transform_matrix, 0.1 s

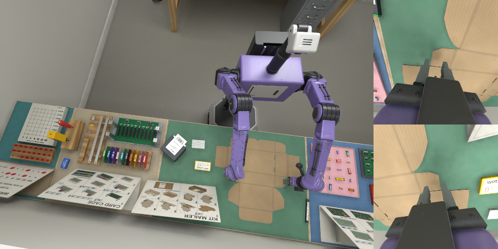R 596 -167 52, 1 8 -100, -7 -99 -8, 32. L 624 170 53, -1 -8 -100, -7 -99 8, 32. Base. Camera 660 -410 1243, -29 -3 -96, -6 100 -2
right matrix: 0.997 -0.074 0.006 0.596 -0.074 -0.994 0.084 -0.167 0.000 -0.084 -0.996 0.052; gripper: 0.032
left matrix: 0.998 -0.069 -0.007 0.624 -0.070 -0.994 -0.082 0.170 -0.001 0.082 -0.997 0.053; gripper: 0.032
base: 0.000 0.000 0.000

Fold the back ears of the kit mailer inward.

right matrix: 0.997 -0.072 0.008 0.596 -0.072 -0.995 0.074 -0.165 0.003 -0.074 -0.997 0.018
left matrix: 0.998 -0.070 -0.002 0.624 -0.070 -0.995 -0.069 0.168 0.002 0.069 -0.998 0.019
